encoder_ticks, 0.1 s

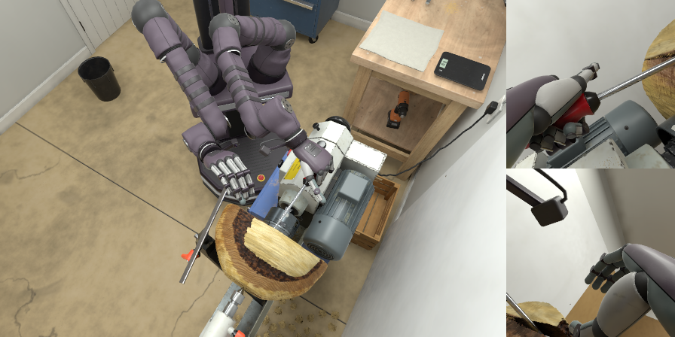R joints -18 25 -8 108 -17 -59 -15, 771 -111 1302, 94 22 -26, 21 24 95, 58, tips 15 5 140, 21 79 140, 4 78 140, -12 79 136, -27 82 120. L joints -68 71 -79 82 7 28 59, 752 96 1186, 38 11 -92, -74 -56 -37, 0, tips 71 -110 88, 21 -24 67, 5 -26 57, -11 -26 54, -26 -31 68. Torso joints 573. Camera 1102 -147 2053, -47 9 -88, 24 97 -3
1843,2331,1957,3277,1859,1382,1881,58,15,5,140,21,79,140,4,78,140,-12,79,136,-27,82,120,1279,2854,1149,2984,2125,2363,2718,0,71,-110,88,21,-24,67,5,-26,57,-11,-26,54,-26,-31,68,573

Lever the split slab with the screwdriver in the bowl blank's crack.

1843,2332,1956,3276,1858,1382,1881,58,15,5,139,21,79,140,4,78,140,-12,80,136,-27,82,120,1308,2895,1142,2919,2122,2431,2774,0,71,-110,88,21,-26,64,5,-28,56,-11,-27,51,-27,-32,66,573
